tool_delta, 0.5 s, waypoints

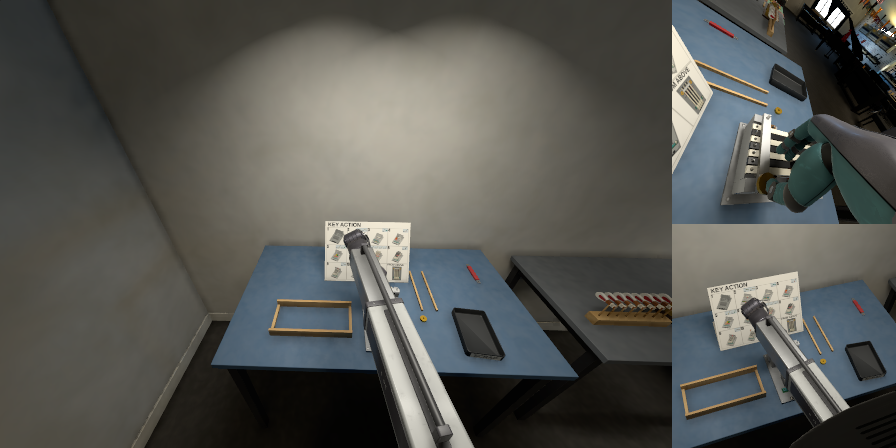R 162 734 645, -7 100 4, 87 8 -49, 36, tips 15 22 122, 24 73 123, 6 73 123, -9 32 78, -18 32 70. Base. Camera 872, 0 56 83, 100 0 0

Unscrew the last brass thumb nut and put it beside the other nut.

R497483508499502536501t500500500i500499500r500500499l500500500 B500500500
